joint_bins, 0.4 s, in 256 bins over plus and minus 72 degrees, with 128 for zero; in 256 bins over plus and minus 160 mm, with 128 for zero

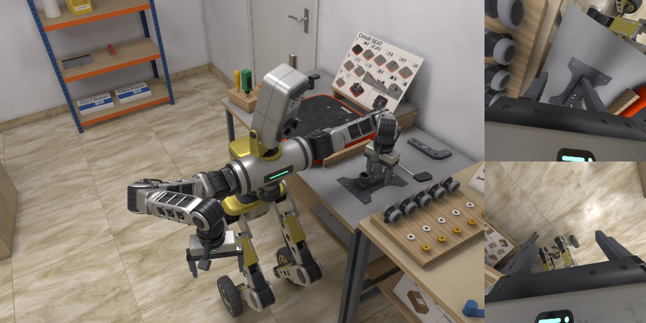R joints 153 57 -128 89 -60 108 -132, 392 -361 271, 0 0 -100, -38 -93 0, 110. L joints 114 95 -79 135 115 -115 150, 236 347 154, 0 -1 -100, -97 -24 0, 65. Torso joints 226. Base. Camera 1009 -544 1127, -71 32 -62, 46 88 -7

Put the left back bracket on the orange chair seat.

128 128 128 128 128 128 128 255 111 136 143 126 125 129 123 151 128 128 128 128
